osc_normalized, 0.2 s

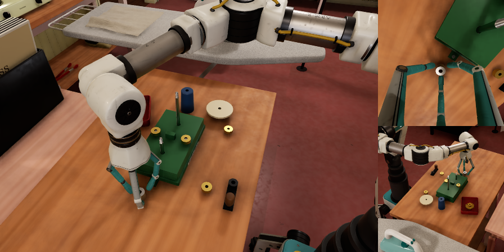R 554 164 20, 0 0 -100, -99 -14 0, 37, tips 0 -25 199, 22 13 200, -21 13 200. Camera 286 424 598, 32 -64 -70, -90 -44 -1

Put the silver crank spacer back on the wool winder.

[-0.003, -0.003, -0.004, 0.000, 0.000, 0.000, 0.58, 0.000, 0.000, 0.000, 0.000, 0.000, 0.000, 0.000, 0.000, 0.000]
